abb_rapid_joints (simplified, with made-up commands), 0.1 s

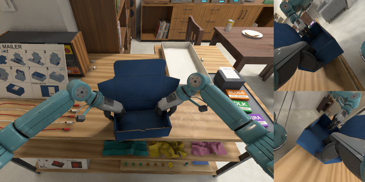R joints 47 24 -40 78 75 -82 -64, 488 -123 67, 0 0 -100, -6 100 0, 3, tips 15 37 124, 21 55 126, 5 57 125. L joints 47 31 -51 92 72 -68 -39, 467 96 73, 0 0 -100, -18 98 -1, 4, tips 13 -39 124, 18 -56 125, 4 -58 125. Torso joints 341. Base. Head 0 46. Camera 136 3 598, 70 0 -72, 0 -100 0
T_ROB_R: MoveAbsJ [46.6,24.4,-39.7,77.5,75.3,-81.8,-64.4], v10, fine, tool0;
T_ROB_R: g_MoveTo 3.5;
T_ROB_R: Set_thumb [15.2,37.4,123.8];
T_ROB_R: Set_index [21.4,55.2,125.6];
T_ROB_R: Set_middle [5.2,56.5,124.9];
T_ROB_L: MoveAbsJ [46.7,31.0,-50.9,92.2,71.9,-67.8,-38.8], v10, fine, tool0;
T_ROB_L: g_MoveTo 3.6;
T_ROB_L: Set_thumb [13.5,-38.7,123.6];
T_ROB_L: Set_index [18.2,-56.5,125.1];
T_ROB_L: Set_middle [3.7,-58.2,125.3];
Set_torso [340.6];
Set_base [0.0,0.0,0.0];
Set_head [0.0,45.8];

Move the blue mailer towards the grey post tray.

T_ROB_R: MoveAbsJ [46.7,24.4,-39.7,77.3,75.4,-82.0,-64.8], v200, fine, tool0;
T_ROB_R: g_MoveTo 0.0;
T_ROB_R: Set_thumb [16.2,65.4,110.8];
T_ROB_R: Set_index [19.5,34.5,115.4];
T_ROB_R: Set_middle [4.6,47.3,120.6];
T_ROB_L: MoveAbsJ [46.8,30.9,-50.9,92.1,71.6,-67.9,-38.5], v150, fine, tool0;
T_ROB_L: g_MoveTo 0.0;
T_ROB_L: Set_thumb [19.1,-67.3,109.6];
T_ROB_L: Set_index [19.9,-37.8,116.3];
T_ROB_L: Set_middle [4.5,-46.9,120.1];
Set_base [13.6,-29.2,-0.2];
